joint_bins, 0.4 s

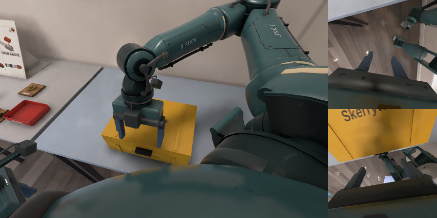R joints 106 51 -105 135 -75 71 -46, 282 -125 161, -15 20 -97, -81 -59 0, 100. L joints 102 47 -111 131 -92 74 4, 327 153 112, 0 -3 -100, -98 -19 1, 52. Torso joints 430. Base. Head -40 49. Camera 89 -50 505, 51 -42 -75, -64 -77 0

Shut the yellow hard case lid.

135 134 136 124 141 138 120 232 128 128 128 128 128 128 128 121 128 128 128 128 128 128
